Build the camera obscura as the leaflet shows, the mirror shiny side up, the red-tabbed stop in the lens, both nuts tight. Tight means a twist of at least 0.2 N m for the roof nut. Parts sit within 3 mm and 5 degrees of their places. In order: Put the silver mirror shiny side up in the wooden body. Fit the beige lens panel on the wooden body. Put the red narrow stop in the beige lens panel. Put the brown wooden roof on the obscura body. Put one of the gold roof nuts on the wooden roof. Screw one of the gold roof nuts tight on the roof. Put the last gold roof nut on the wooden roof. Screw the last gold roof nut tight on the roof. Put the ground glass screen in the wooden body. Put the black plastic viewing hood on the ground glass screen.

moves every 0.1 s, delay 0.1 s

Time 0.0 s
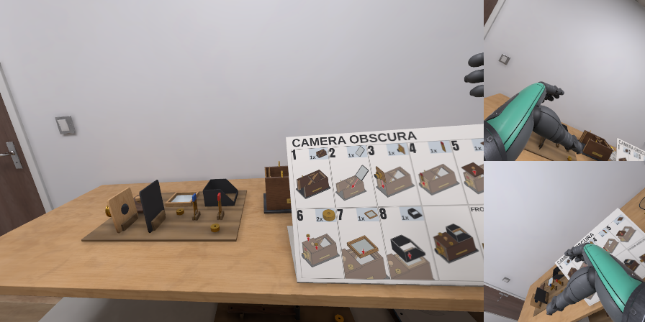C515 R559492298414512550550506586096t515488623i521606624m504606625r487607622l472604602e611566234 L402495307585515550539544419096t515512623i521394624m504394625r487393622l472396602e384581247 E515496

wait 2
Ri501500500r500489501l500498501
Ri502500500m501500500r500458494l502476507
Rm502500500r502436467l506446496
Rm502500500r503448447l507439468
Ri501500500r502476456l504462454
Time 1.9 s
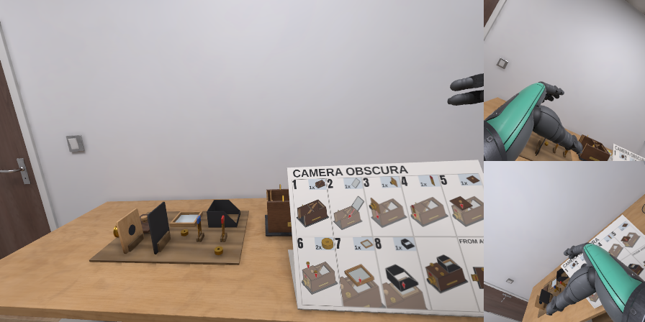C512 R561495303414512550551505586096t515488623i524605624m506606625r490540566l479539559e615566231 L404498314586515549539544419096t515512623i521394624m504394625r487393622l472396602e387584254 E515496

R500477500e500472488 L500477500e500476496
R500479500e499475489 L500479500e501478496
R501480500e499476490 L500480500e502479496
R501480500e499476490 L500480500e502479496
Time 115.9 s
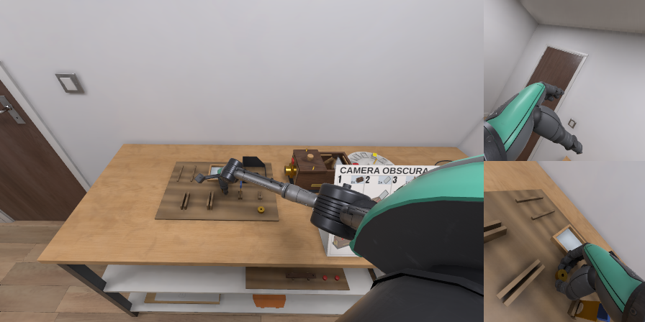C541 R481657390500600500475500597018t515530624i524563625m506564625r490540562l479540556e550585311 L354495254528515595584544469096t515512623i521394624m504394625r487393622l472396602e393578196 E470541

R500496500m500495498r500500497l500500498
R500488500l500500498
R502479500t500508498r500501497l500500498
R504472501500499500500
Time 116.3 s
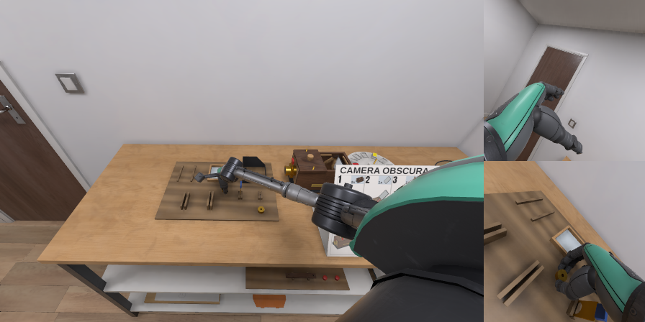C541 R481655390500600500475500597018t515529624i523562625m506564625r490540559l479540554e551585311 L354495254528515595584544469096t515512623i521394624m504394625r487393622l472396602e393578196 E470541

R509465501500496500500t500509498l500501498e523489507
R518459501500493500500t500510498i500495499r500501499
R528460502499490500500m499495498
R535464502499487500500i499495498r499501499l500501499
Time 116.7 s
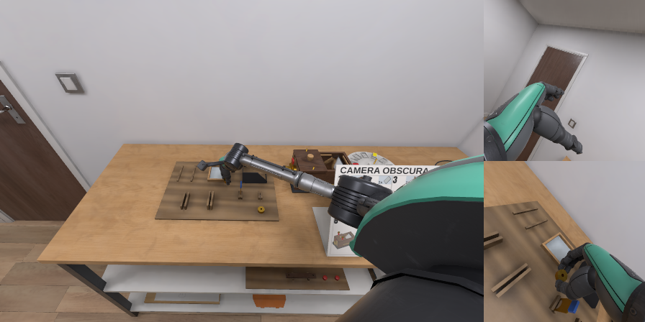C541 R487638390500600501467499594018t515530624i524562626m507564625r490541557l478541552e565579314 L354495254528515595584544469096t515512623i521394624m504394625r487393622l472396602e393578196 E470541

R541469502499484500500t501510497r499501499
R544473502499483501500
R545477502499483501500
R546481502499482500500
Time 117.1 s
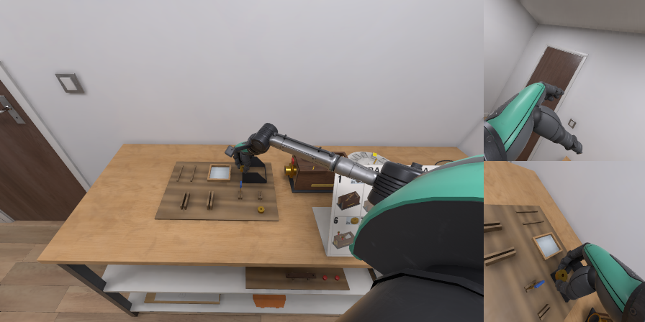C541 R502627390500600500449500586018t515530624i524562625m506563625r490542556l478541551e579571313 L354494254528515595584544469096t515512623i521394624m504394625r487393622l472396602e393578196 E470541

R547483503500482500500
R547486502500482501500
R547488502499482501500
R547490503499482500500
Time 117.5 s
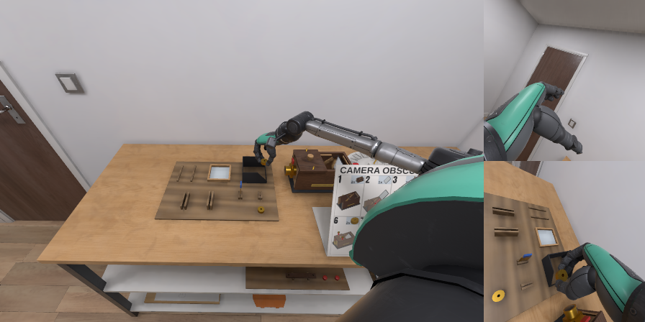C541 R522620391500600501428500569018t515530624i524562625m506563625r490542556l478541551e593560310 L354495254528515595584544469096t515512623i521394624m504394625r487393622l472396602e393578196 E470541

R547493503499483500500
R547495502500483501500
R546496502500482501500
R546499502499482500500
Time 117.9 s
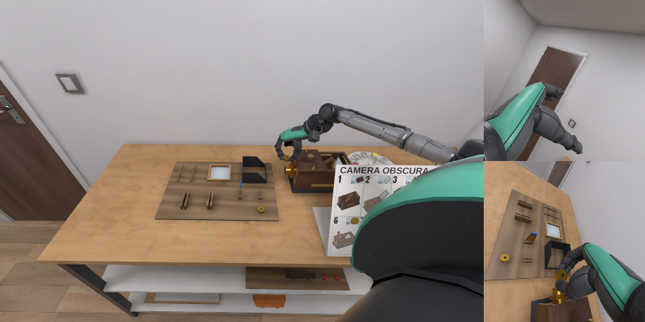C541 R543617392500600500412500548018t515530624i524562625m506563625r490542556l478541551e598555307 L354495254528515595584544469096t515512623i521394624m504394625r487393622l472396602e393578196 E470541

R544503501499483500500
R540506501500485500500
R531509501500488499500
R519511500499493499500
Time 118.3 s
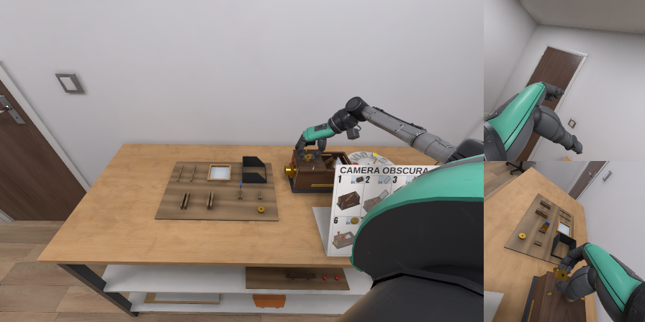C541 R562618393499600500403499525018t515530624i524562625m506563625r490542556l478541551e596557308 L354494254528515595584544469096t515512623i521394624m504394625r487393622l472396602e392578196 E470541

R508509499499496499500
R503504500t500510498m501494498r500501500
hold
hold
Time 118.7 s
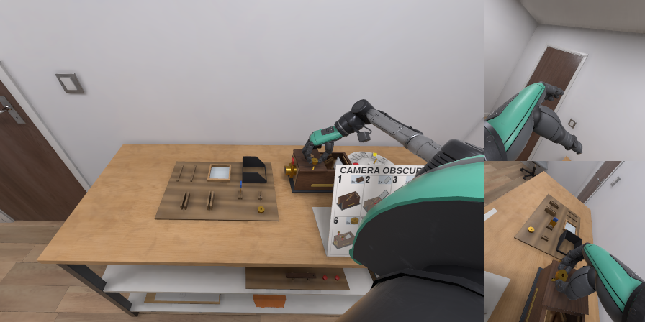C541 R567621393500600500402500517018t515530624i524562625m506563625r490542556l478541551e592559311 L354494254528515595584544469096t515512623i521394624m504394625r487393622l472396602e393578196 E470541

hold
R501503500
R501506500
R501507500
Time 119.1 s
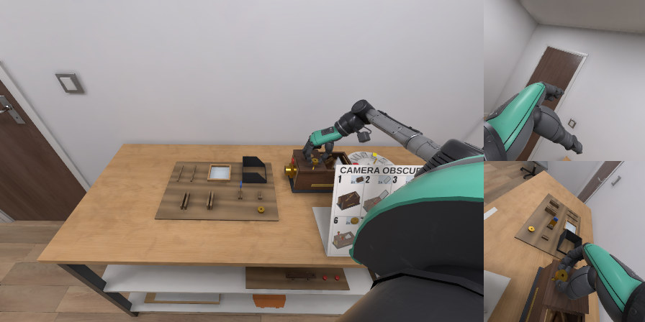C541 R567622393500600500402500518018t515530624i524562625m507563625r490543556l478541551e592559311 L354494254528515595584544469096t515512623i521394624m504394625r487393622l472396602e393578196 E470541

R502506500
R501503499
hold
hold
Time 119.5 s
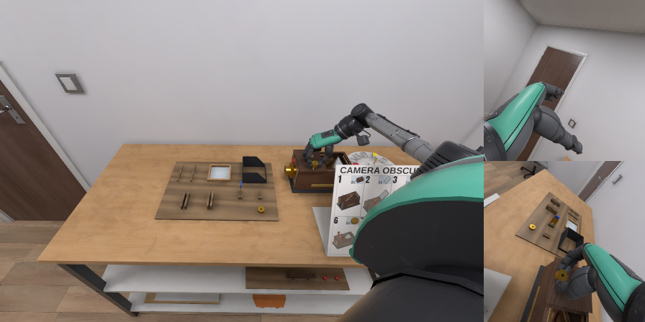C541 R568625393500600500402500518018t515530624i524562625m507563625r490543556l478541551e591560311 L354494254528515595584544469096t515512623i521394624m504394625r487393622l472396602e393578196 E470541

hold
R500500500
R499502500
R499504500
R499505500
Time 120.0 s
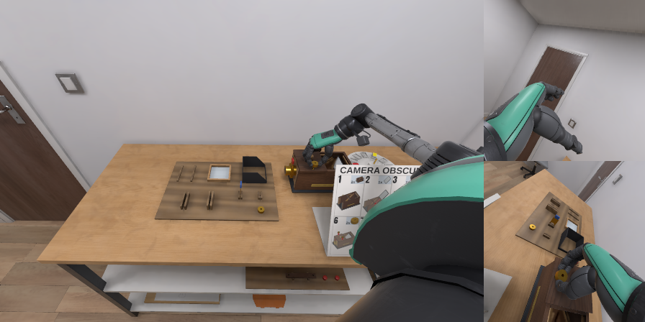C541 R568625393500600500402500518018t515530624i524562625m507563625r490543556l478541551e591560311 L354494254528515595584544469096t515512623i521394624m504394625r487393622l472396602e393578196 E470541

R500504500
R500504500
R500505500
R499505500
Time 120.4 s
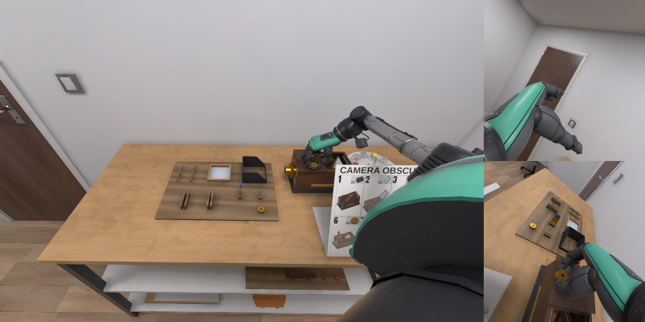C541 R568627393500600500402500518018t515529624i523562625m507563625r490543556l478541551e590561311 L354494254528515595584544469096t515512623i521394624m504394625r487393622l472396602e392578196 E470541

R500499500t500511497i500496499m499495498
hold
hold
hold
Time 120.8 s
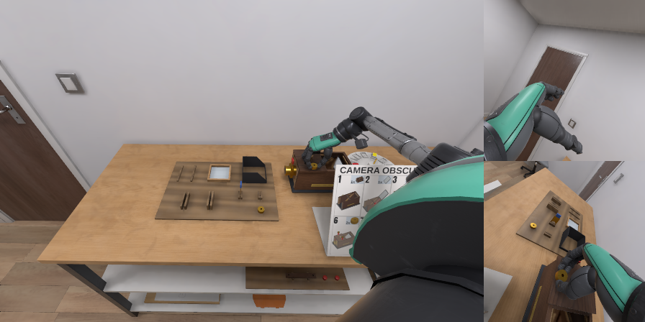C541 R568627393500600500402500518018t515530624i524562625m506563625r490543556l478541551e590561311 L354494254528515595584544469096t515512623i521394624m504394625r487393622l472396602e393578196 E470541

hold
hold
R500500502501522500500t501512496i499496499m500494497e525490483
R500499503501543499500t501513496i499495499m500493497
